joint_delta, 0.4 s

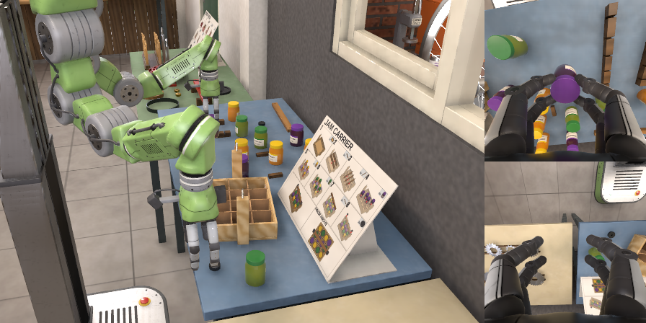R joints 60 -12 81 45 116 153 -34, 296 -569 240, 0 0 -100, 0 100 0, 66, tips 18 -41 147, 18 41 147, -18 41 147, -18 -41 147. L joints 12 -9 43 81 115 153 5, 465 277 146, 0 0 -100, 16 99 0, 27, tips 19 21 146, 18 -22 146, -18 -21 146, -18 21 145. Torso joints 800. Base. Camera 209 -1306 841, 20 85 -48, 97 -23 -1

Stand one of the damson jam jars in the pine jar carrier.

R500500500500500500500499t500500500i500500500m500500500r500500500 L363460546516432578568485t499484494i500523491m500521491r500480492 B500500500
